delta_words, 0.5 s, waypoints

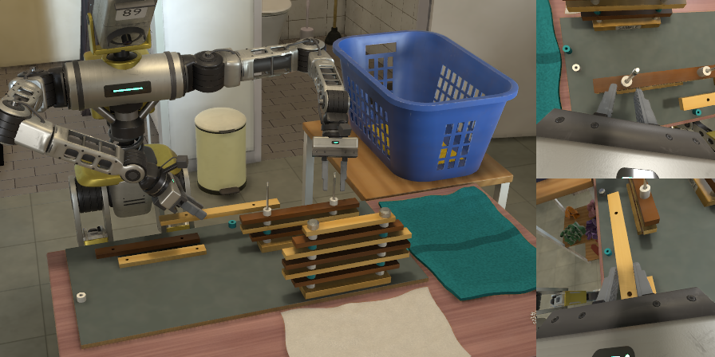R -161 1005 1641, 68 70 22, 30 0 -95, 27. L 169 969 1701, -2 85 -53, -100 0 4, 31. Base. Camera 1112, 0 49 87, 100 -1 0

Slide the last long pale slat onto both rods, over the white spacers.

R right 102 up 62 away 24 tipaway 0 close 9 L left 7 up 88 near 1 cw 12
